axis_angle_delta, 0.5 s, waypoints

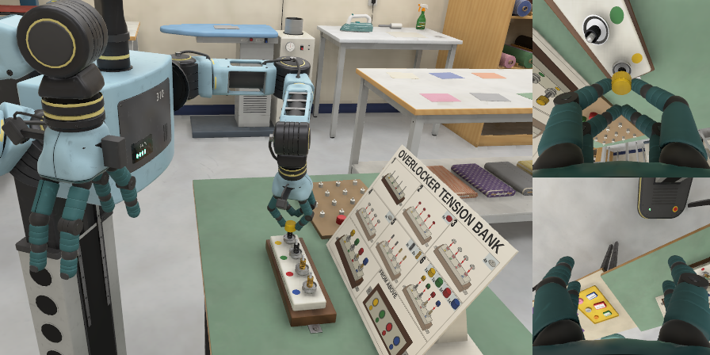R 260 -398 348, 0 0 -100, 0 100 0, 112, tips 19 -66 131, 19 66 131, -19 66 131, -19 -66 131. L 396 130 100, 2 26 -97, -100 5 -1, 19, tips 19 18 130, 19 -17 131, -19 -5 127, -19 7 127. Base. Camera 578 -807 660, -23 87 -44, 96 28 5

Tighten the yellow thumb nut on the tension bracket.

right position: 0.0 0.0 0.0; rotation: 0.15 -0.99 0.05 0.1
left position: 1.5 -1.0 0.0; rotation: 0.01 0.00 -1.00 68.4; gripper: 0.4; thumb: 0.0 -0.3 -0.1; index: 0.0 0.5 -0.2; middle: 0.0 0.2 -0.1; ring: 0.0 -0.2 -0.1
base: 0.0 0.0 0.0
